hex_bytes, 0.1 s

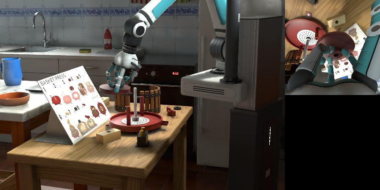R -99 343 1669, -27 96 11, -88 -29 38, 36, tips 0 -1 142, 111 -36 130, 22 28 146, -31 28 147, -25 -9 108. Base. Camera 578, 0 23 97, 100 2 0

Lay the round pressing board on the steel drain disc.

6DB7F77EA7FE7CC894DDD800800800800800800800800800800800800800800800800800800
